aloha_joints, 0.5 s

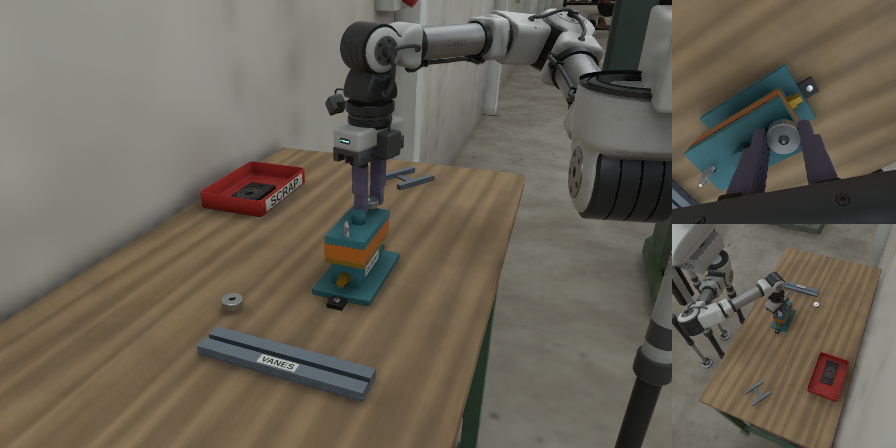R joints 79 105 -74 132 -69 91 -106, 570 -54 990, 0 0 -100, -31 -95 0, 29. Torso joints 611. Base. Camera 321 667 1316, 35 -83 -43, -92 -38 -2
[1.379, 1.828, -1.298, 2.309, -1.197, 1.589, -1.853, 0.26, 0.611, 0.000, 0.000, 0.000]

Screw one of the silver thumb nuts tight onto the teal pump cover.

[1.401, 1.895, -1.323, 2.310, -1.169, 1.525, -0.719, 0.00, 0.611, 0.000, 0.000, 0.000]
